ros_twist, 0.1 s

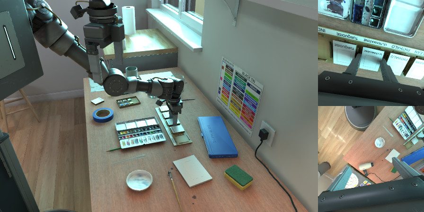R 451 69 527, 0 0 -100, 0 100 0, 110. L 502 579 26, 0 0 -100, -55 84 0, 51. Base. Camera 755 -464 786, -26 81 -53, 95 30 0

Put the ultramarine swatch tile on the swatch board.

right_twist: {linear: {x: 0.000, y: 0.000, z: 0.000}, angular: {x: 0.00, y: 0.00, z: 0.00}}
right_gripper: {position: 0.110}
left_twist: {linear: {x: 0.000, y: 0.000, z: 0.000}, angular: {x: 0.00, y: 0.00, z: 0.00}}
left_gripper: {position: 0.066}
cmd_vel: {linear: {x: 0.000, y: 0.000}, angular: {z: 0.00}}
